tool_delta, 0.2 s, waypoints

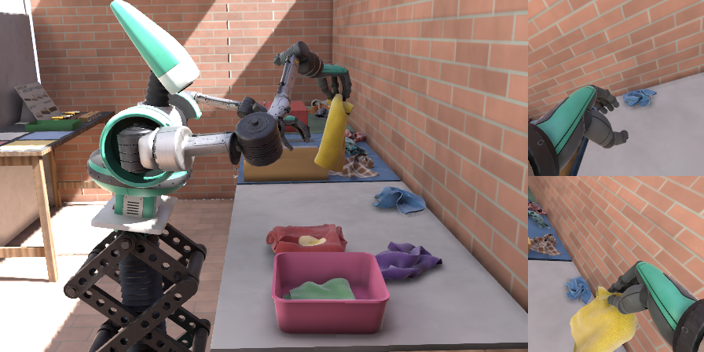R 211 191 1539, 34 90 26, 71 -43 56, 1, tips 15 36 125, 22 52 126, 1 52 126, -12 44 120, -27 49 109. L 114 380 1811, 45 86 -23, -89 40 -23, 50, tips 15 -14 124, 21 -80 125, 4 -80 125, -12 -80 121, -28 -82 110. Base. Camera 600, -1 27 96, 100 2 0

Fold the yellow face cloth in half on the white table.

R500500500500500500499t504540480i496475488m504487493r500499499l500500500 L510493502496507500482t500489500i500511500m500511500r500511500l500509500 B500500500
